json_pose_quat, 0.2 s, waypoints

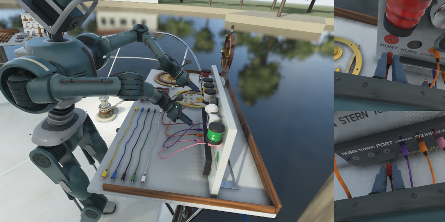R 578 79 944, 81 -1 -59, 0 -100 0, 13. L 603 241 1054, 81 -1 -59, -1 -100 0, 13. Base. Camera 516 -734 1494, -6 85 -52, 99 10 6
{"right": {"position": [0.578, 0.079, 0.944], "rotation": [0.003, 0.890, -0.001, 0.455], "gripper": 0.013}, "left": {"position": [0.603, 0.241, 1.054], "rotation": [0.003, 0.891, -0.004, 0.455], "gripper": 0.013}, "base": [0.000, 0.000, 0.000]}

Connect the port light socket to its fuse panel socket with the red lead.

{"right": {"position": [0.592, 0.079, 0.943], "rotation": [0.001, 0.892, -0.006, 0.451], "gripper": 0.000}, "left": {"position": [0.618, 0.242, 1.054], "rotation": [0.003, 0.891, -0.004, 0.453], "gripper": 0.000}}
